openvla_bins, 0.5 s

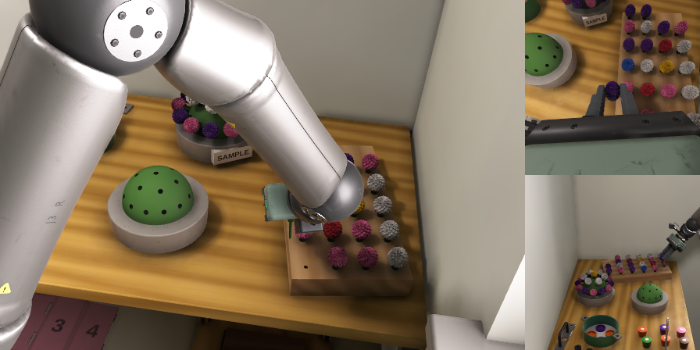R 45 47 896, -15 14 98, 98 -9 16, 23. Camera 736, 4 -78 -62

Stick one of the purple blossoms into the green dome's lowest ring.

70 74 174 64 132 107 46
